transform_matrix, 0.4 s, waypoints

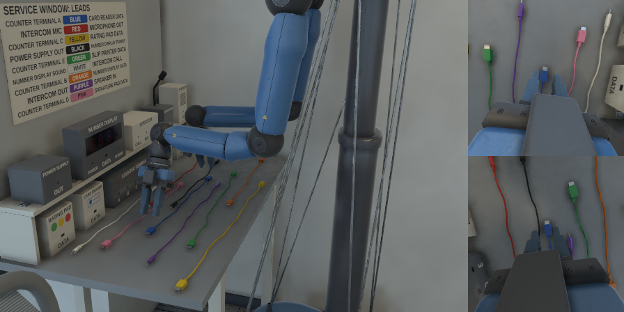R 408 -180 69, -4 -43 -90, -100 7 1, 29. L 446 247 67, 3 42 -90, 100 -10 -1, 29. Base. Camera -77 1392 655, 22 -92 -32, -97 -24 1
right matrix: -0.057 -0.998 -0.036 0.408 -0.901 0.067 -0.428 -0.180 0.430 0.008 -0.903 0.069; gripper: 0.029
left matrix: 0.093 0.995 0.034 0.446 0.900 -0.099 0.425 0.247 0.426 -0.009 -0.905 0.067; gripper: 0.029
base: 0.000 0.000 0.000

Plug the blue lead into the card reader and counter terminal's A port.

right matrix: -0.068 -0.997 -0.033 0.407 -0.900 0.076 -0.429 -0.180 0.430 0.001 -0.903 0.052
left matrix: 0.084 0.996 0.033 0.446 0.904 -0.090 0.418 0.247 0.419 -0.005 -0.908 0.050
